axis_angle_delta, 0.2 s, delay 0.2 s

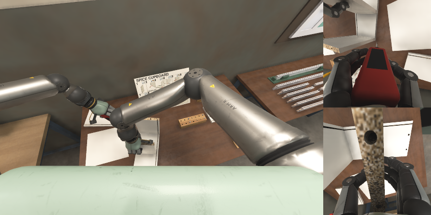R 299 140 176, 0 0 -100, -100 6 0, 9, tips 0 -12 144, 23 15 146, 0 15 146, -23 15 146. L 449 284 235, -2 -42 -91, 4 91 -42, 35, tips 0 24 144, 23 -28 147, 0 -29 146, -23 12 137. Base. Head 0 57. Camera 126 5 854, 54 0 -84, 0 -100 0

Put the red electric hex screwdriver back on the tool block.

right position: -0.1 0.0 0.1; rotation: -0.18 -0.98 -0.01 0.2; gripper: 1.2; thumb: 0.0 -0.1 0.0; index: 0.0 0.1 0.0; middle: 0.0 0.1 0.0; ring: 0.0 0.1 0.0
left position: 0.0 0.0 0.1; rotation: 0.90 0.43 0.04 0.1; gripper: 2.0; thumb: 0.0 -3.7 -2.1; index: 0.0 2.6 -0.8; middle: 0.0 2.8 -0.9; ring: 0.0 0.0 0.0
